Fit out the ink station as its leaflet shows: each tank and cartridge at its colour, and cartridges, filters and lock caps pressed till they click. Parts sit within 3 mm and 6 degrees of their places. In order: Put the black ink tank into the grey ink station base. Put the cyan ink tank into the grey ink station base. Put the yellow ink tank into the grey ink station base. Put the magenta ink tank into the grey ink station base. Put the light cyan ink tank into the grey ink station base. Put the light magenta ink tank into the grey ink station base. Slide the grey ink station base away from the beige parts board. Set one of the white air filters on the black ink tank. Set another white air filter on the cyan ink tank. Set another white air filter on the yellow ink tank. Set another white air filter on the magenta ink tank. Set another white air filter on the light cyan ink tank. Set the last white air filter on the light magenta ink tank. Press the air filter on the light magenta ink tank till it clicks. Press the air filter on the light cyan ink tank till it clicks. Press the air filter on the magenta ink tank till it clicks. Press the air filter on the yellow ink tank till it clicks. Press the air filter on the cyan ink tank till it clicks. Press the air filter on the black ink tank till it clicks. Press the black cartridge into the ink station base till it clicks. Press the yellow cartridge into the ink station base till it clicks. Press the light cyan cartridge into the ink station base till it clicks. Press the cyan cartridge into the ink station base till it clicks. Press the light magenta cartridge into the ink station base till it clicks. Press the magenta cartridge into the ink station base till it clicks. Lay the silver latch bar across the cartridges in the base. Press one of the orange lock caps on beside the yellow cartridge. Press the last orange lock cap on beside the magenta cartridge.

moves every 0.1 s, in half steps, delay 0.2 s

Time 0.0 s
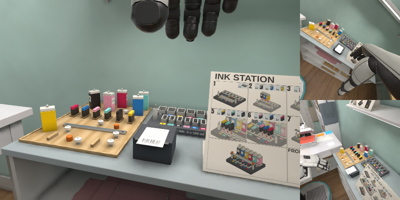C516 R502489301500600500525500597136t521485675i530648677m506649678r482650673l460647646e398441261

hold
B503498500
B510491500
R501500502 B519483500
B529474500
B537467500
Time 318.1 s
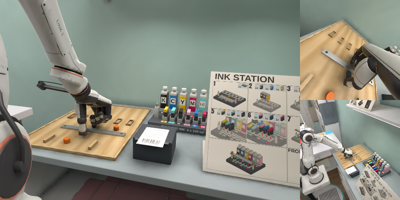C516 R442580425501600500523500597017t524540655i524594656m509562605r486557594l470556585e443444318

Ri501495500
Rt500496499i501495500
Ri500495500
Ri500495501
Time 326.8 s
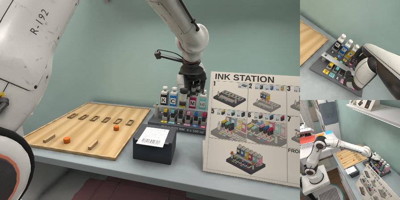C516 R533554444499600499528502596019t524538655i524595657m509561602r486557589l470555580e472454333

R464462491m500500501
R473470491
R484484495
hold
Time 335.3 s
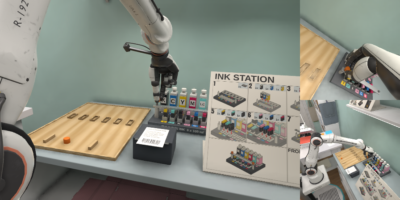C516 R508550452501600499528501596011t520547677i534581678m509578678r486560580l469560573e461450332

hold
hold
R504498498505500509500
R506498499506500517500t503511497m499497499r499501499
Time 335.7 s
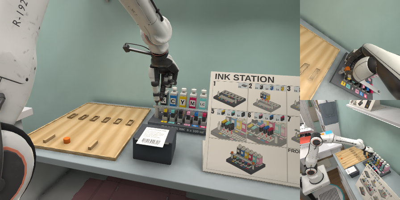C516 R508550452501600500528500596011t520547677i534581678m509578678r486560580l469560572e461450331

R506498499505500513500
hold
R499500498
R499504498
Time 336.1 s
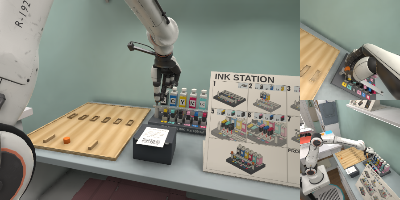C516 R508550452493600503528499596011t521547677i534581679m508578678r485561579l469560572e463450332

R499508498
R501510497
R501510497
R501510497
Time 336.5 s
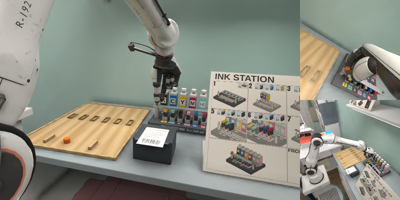C516 R508551452493600503528499596011t521547676i534582679m508578678r485561579l469560572e463450332

R499506498
Ri498491497m500499499
hold
hold
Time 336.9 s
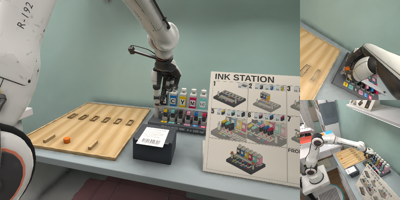C516 R508553452493600503528499596011t521547677i534582679m508577678r485561579l469560572e464451333

R499498498t503520494i497487495m500495498r500500501l501499501
R499502498t505531488i496481492m500489495r500500502
R501508497t506537485i496478491m499487494r500500501
R500514496i496478491m499488494r500501499
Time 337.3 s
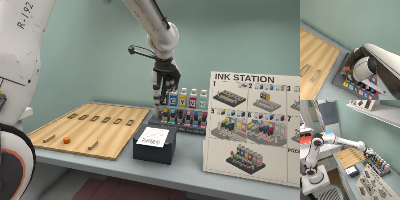C516 R508553452493600503528499596010t521548676i534581678m508577677r485560580l469559573e464451333

R498516496i495478491l500500499
R498520496i494477491m500493497
hold
R499516498t505536486i495480492m500489494
